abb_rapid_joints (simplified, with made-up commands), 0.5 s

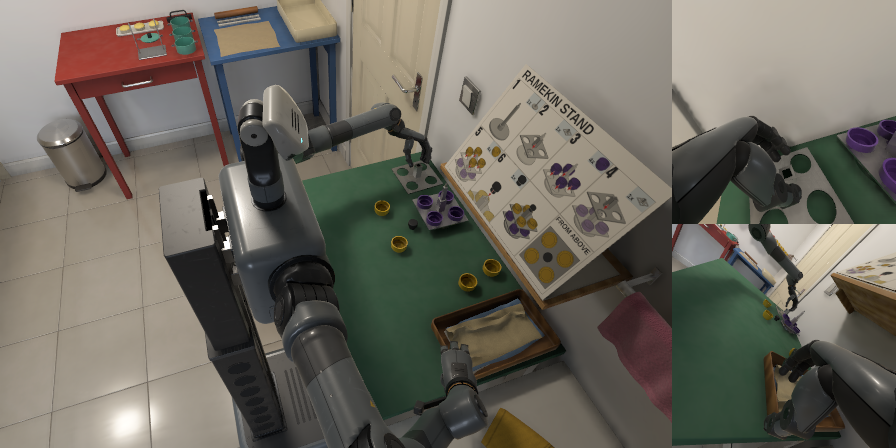R joints -25 107 -29 122 11 24 34, 377 -293 96, 21 18 -96, 39 89 25, 58, tips 17 10 124, 27 84 125, 6 84 124, -16 84 121. L joints 21 47 -3 68 78 -58 -4, 635 443 75, 3 -49 -87, -100 -6 0, 43, tips 17 -17 124, 26 -77 125, 6 -77 125, -15 -77 121. Torso joints 720. Base. Camera 5 -607 1148, 18 62 -77, 95 -30 -1
T_ROB_R: MoveAbsJ [-24.7,106.7,-28.6,122.5,11.1,24.1,34.0], v10, fine, tool0;
T_ROB_R: g_MoveTo 57.7;
T_ROB_R: Set_thumb [16.8,9.8,123.7];
T_ROB_R: Set_index [26.9,83.7,124.7];
T_ROB_R: Set_middle [5.6,84.2,124.4];
T_ROB_R: Set_ring [-15.9,84.1,121.3];
T_ROB_L: MoveAbsJ [21.0,47.2,-2.9,67.7,77.6,-57.9,-3.5], v10, fine, tool0;
T_ROB_L: g_MoveTo 43.2;
T_ROB_L: Set_thumb [17.0,-17.3,123.8];
T_ROB_L: Set_index [26.2,-76.7,125.1];
T_ROB_L: Set_middle [5.6,-77.2,124.5];
T_ROB_L: Set_ring [-15.3,-77.0,120.7];
Set_torso [720.2];
Set_base [0.0,0.0,0.0];

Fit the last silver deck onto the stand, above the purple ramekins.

T_ROB_R: g_MoveTo 58.0;
T_ROB_R: Set_thumb [16.8,9.5,123.7];
T_ROB_R: Set_index [26.6,83.9,124.7];
T_ROB_R: Set_middle [5.6,84.4,124.4];
T_ROB_R: Set_ring [-15.6,84.3,121.3];
T_ROB_L: MoveAbsJ [21.8,45.4,-3.5,63.9,77.8,-56.3,-6.6], v50, fine, tool0;
T_ROB_L: g_MoveTo 39.1;
T_ROB_L: Set_thumb [17.1,-19.1,123.1];
T_ROB_L: Set_index [26.1,-74.8,123.9];
T_ROB_L: Set_middle [5.6,-75.2,124.5];
T_ROB_L: Set_ring [-15.2,-74.6,120.7];
